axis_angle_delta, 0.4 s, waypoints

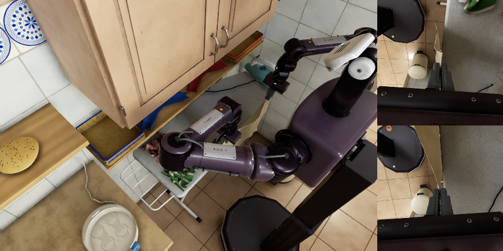R 375 -235 1134, 7 18 -98, 99 9 9, 2. L 344 108 1133, 10 -17 -98, 99 9 9, 2. Base. Camera -28 653 2140, 44 -38 -81, -67 -74 -2

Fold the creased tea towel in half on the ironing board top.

right position: -0.1 0.0 -2.2; rotation: -0.77 -0.63 0.02 0.1; gripper: 0.0
left position: -0.1 -0.1 -2.1; rotation: -0.83 -0.44 -0.33 0.1; gripper: 0.0
base: 0.0 0.0 0.0
